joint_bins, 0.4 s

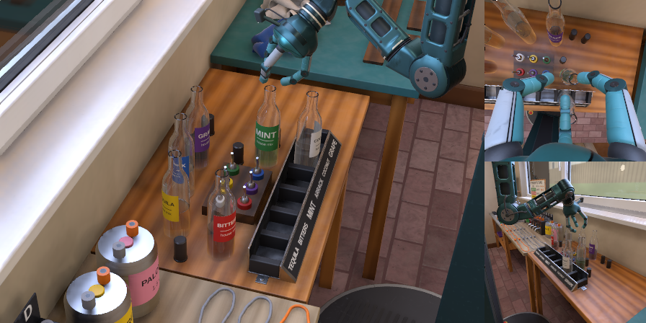R joints 13 -9 129 47 -93 95, 412 23 272, 42 2 -91, -19 -98 -11, 44, tips 0 -30 152, 27 16 152, -26 15 153. Torso joints 802. Base. Camera -208 1405 1174, 36 -71 -60, -88 -46 3

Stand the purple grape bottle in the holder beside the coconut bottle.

121 139 112 125 112 75 76 128 128 128 128 128 128 128 128 128 128 128 128 128
